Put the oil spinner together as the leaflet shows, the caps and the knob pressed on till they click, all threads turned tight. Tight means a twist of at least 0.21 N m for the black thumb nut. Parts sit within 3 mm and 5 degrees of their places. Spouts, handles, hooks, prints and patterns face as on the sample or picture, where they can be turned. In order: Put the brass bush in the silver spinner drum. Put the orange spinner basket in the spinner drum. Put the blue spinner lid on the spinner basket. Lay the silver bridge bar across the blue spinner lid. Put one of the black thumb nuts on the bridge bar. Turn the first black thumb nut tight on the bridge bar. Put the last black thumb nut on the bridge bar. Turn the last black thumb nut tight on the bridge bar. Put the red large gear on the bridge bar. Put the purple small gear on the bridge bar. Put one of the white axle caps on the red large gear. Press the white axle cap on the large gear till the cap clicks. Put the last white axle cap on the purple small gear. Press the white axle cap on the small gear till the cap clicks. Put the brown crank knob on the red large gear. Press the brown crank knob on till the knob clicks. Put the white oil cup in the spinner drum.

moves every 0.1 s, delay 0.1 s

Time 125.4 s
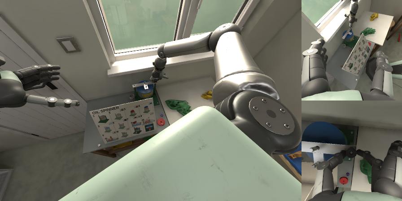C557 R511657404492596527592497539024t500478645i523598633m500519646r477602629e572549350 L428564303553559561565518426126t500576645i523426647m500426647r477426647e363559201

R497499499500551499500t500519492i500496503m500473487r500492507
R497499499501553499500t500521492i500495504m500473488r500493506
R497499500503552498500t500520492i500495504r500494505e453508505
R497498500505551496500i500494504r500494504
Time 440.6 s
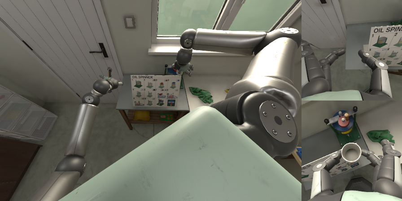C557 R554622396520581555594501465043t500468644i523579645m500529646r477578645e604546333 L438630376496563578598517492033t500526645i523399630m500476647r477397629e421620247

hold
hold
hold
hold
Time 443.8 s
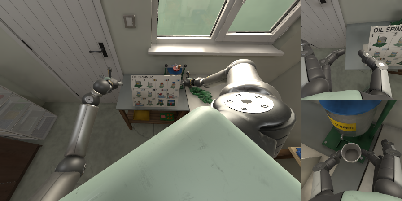C557 R575687424464568564587500549043t500468644i523579645m500529646r477578645e596576333 L439631375496563577598516492033t500526645i523399630m500476647r477397629e422620246

R481516494501496500500
R485512496500498500500
R490508498500499500500
R493506498
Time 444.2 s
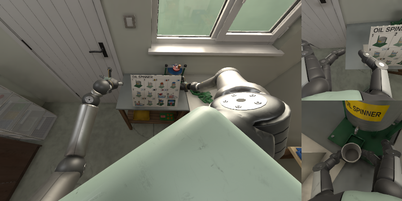C557 R566696421458567561583500556043t500468644i523579645m500529646r477578645e589585334 L439631375496563577598516492033t500526645i523399630m500476647r477397629e422620246

hold
hold
hold
hold
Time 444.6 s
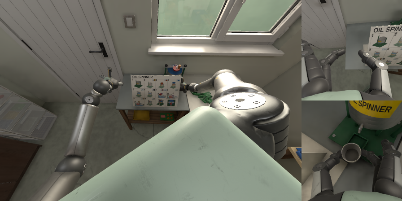C557 R564698421458567561582500557043t500468644i523579645m500529646r477578645e587587334 L439631375496563577598516492033t500526645i523399630m500476647r477397629e422620246

hold
hold
R500498499
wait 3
R499498499
R497499501500502500500
R496499502500503500500
R495499502500503500500
R496499503500503500500
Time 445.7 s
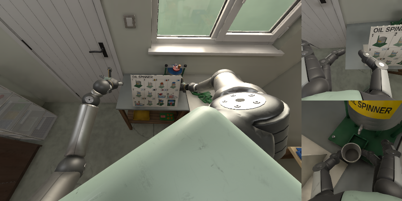C557 R563699422460567562584500554043t500468644i523579645m500529646r477578645e587587334 L439631375496563577598516492033t500526645i523399630m500476647r477397629e422620246

R496499503500504500500
R497499503500504500500
R497499503501504500500
R498498504501504500500
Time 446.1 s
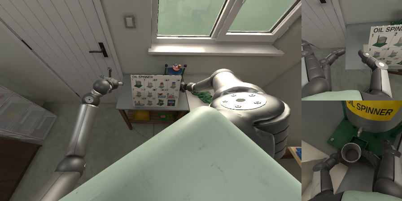C557 R562699424463567564586500550043t500468644i523579645m500529646r477578645e586587335 L439631375496563577598516492033t500526645i523399630m500476647r477397629e422620246

R499498504500504500500
R499498504500504500500
R500498503500504500500
R500498504500503499500
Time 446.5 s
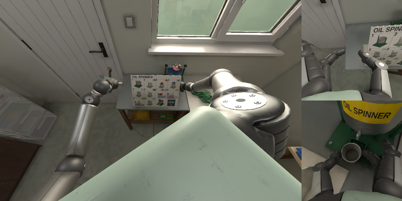C557 R562699426466567566589500545043t500468644i523579645m500529646r477578645e584588335 L439631375496563577598516492033t500526645i523399630m500476647r477397629e422620246

R499498504500503499500
R499499503500504500500
R499499503500504500500
R499498504500504500500
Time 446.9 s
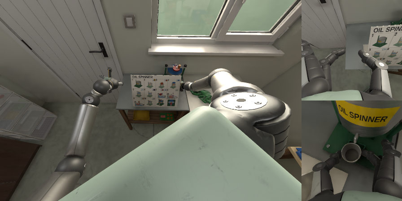C557 R562699429471567568592500540043t500468644i523579645m500529646r477578645e583588336 L439631375496563577598516492033t500526645i523399630m500476647r477397629e422620246

R500498504500503500500
R500498504501503500500
R500499504501503500500
R500499503500503500500
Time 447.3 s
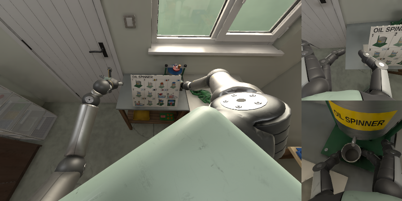C557 R562699431473567569593500536043t500468644i523579645m500529646r477578645e582588336 L439631375496563577598516492033t500526645i523399630m500476647r477397629e422620246

R500500502
R499501501500501500500
R499503499
R500503499
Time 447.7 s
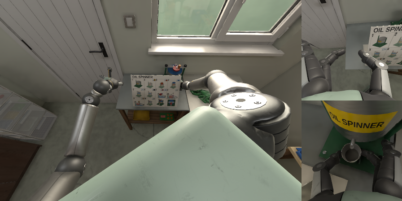C557 R562700433476567570594500533043t500468644i523579645m500529646r477578645e579591336 L439631375496563577598516492033t500526645i523399630m500476647r477397629e422620246

R499504498
R500498498
hold
hold
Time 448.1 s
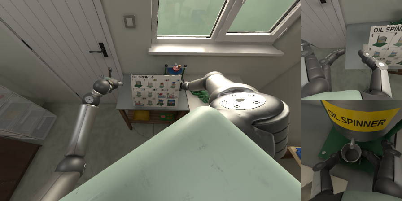C557 R562701433476567570595500533043t500469644i523579645m500529646r477578645e579591336 L439631375496563577598516492033t500526645i523399630m500476647r477397629e422620246

hold
R499498498
hold
Rt500506499m500491498
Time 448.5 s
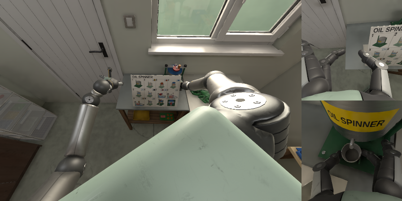C557 R562701433476567570594500533043t500469644i523579645m500529646r477578645e579591336 L439631375496563577598516492033t500526645i523399630m500476647r477397629e422620246

Rt500501500m500498500
Rt500499500m500501500
hold
Rt500499500m500501500
Rt500499500
Rt500496500m500503500
Rt500493500i500510495m500508500r500510495
Ri500514492m500507500r500514492
Rt500496500i500517489r500516490
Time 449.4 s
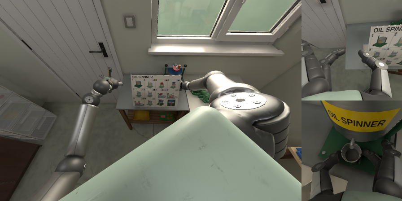C557 R562701433476567570594500533051t500464645i523581644m500533646r477580644e579591336 L439631375496563577598516492033t500526645i523399630m500476647r477397629e422620246

Ri500514490r500513491
Ri500511492r500510493
Rr500507495
Ri500503497r500505496
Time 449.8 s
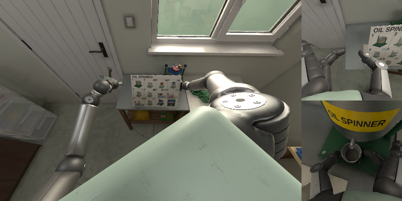C557 R562701433476567570594500533060t500461645i523599632m500538646r477597633e579591336 L439631375496563577598516492033t500526645i523399630m500476647r477397629e422620246

hold
Ri500503497
R500497498
R501496495500499500500i500503497
R502495493500498500500
